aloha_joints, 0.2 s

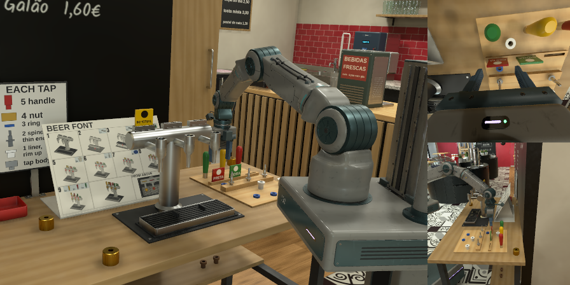R joints 69 66 -11 58 12 57 -22, 242 -649 112, 1 0 -100, -85 -52 -1, 72. Torso joints 565. Base. Camera 531 971 581, -15 -96 -24, -99 14 6
[1.212, 1.153, -0.190, 1.012, 0.214, 0.996, -0.387, 0.65, 0.565, 0.000, 0.000, 0.000]

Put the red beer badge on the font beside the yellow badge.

[1.212, 1.178, -0.186, 1.004, 0.215, 0.979, -0.390, 0.65, 0.565, 0.000, 0.000, 0.000]
